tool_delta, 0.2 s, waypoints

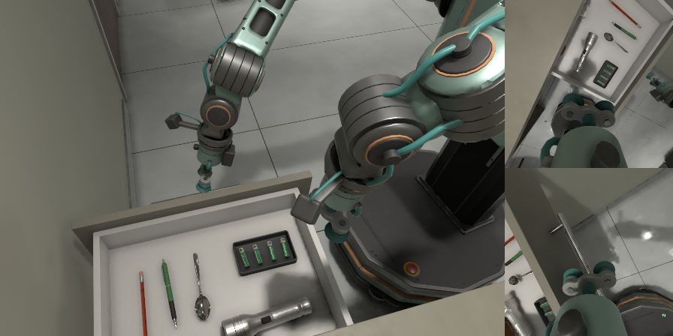R -105 665 481, -25 95 -20, -3 20 98, 40. L 99 446 259, -12 99 3, -50 -8 86, 40. Camera 728, 0 79 61, 100 0 0

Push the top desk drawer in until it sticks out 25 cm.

R499495500500500500500 L500500500
